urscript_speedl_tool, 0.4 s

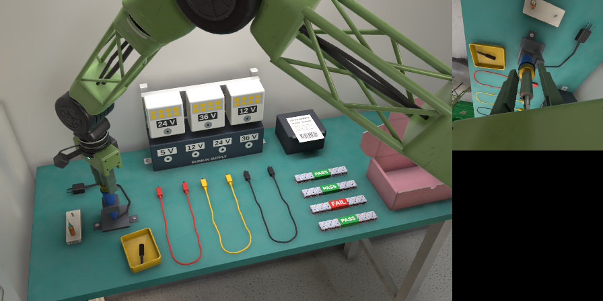R -288 795 746, 0 100 0, -73 0 68, 37. Base. Camera 931, 0 67 74, 100 0 0

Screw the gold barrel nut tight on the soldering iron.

speedl(in_tool([0.001, -0.001, 0.000, 0.00, 0.00, -1.56]), a=5)
rq_move(163)
set_base([0.000, 0.000, 0.000])
